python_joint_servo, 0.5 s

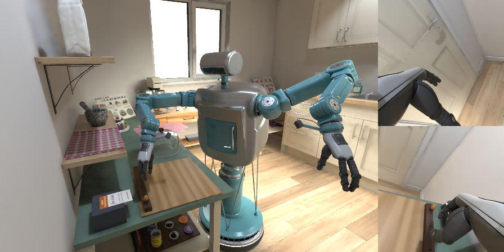R joints 107 32 -102 96 64 -50 46, 612 -83 112, 0 0 -100, 88 48 0, 18, tips 15 23 124, 16 70 126, 6 44 74. L joints 56 132 -54 134 71 -49 73, 349 531 210, 0 0 -100, -73 -68 0, 96, tips 15 12 123, 21 -106 124, 4 -106 125. Torso joints 177. Base. Camera 1049 537 556, -72 -62 -30, -65 76 -2
right.servo_j([1.860, 0.563, -1.785, 1.675, 1.118, -0.876, 0.811])
right.gripper.move(0.018)
right.move_thumb(0.015, 0.023, 0.124)
right.move_index(0.016, 0.070, 0.126)
right.move_middle(0.006, 0.044, 0.074)
left.servo_j([0.973, 2.295, -0.944, 2.341, 1.236, -0.851, 1.277])
left.gripper.move(0.096)
left.move_thumb(0.015, 0.012, 0.123)
left.move_index(0.021, -0.106, 0.124)
left.move_middle(0.004, -0.106, 0.125)
torso.move(0.177)
base.move(0.000, 0.000, 0.000)

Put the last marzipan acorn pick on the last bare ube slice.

right.servo_j([1.835, 0.433, -1.760, 1.467, 1.215, -0.836, 0.654])
right.move_index(0.015, 0.070, 0.126)
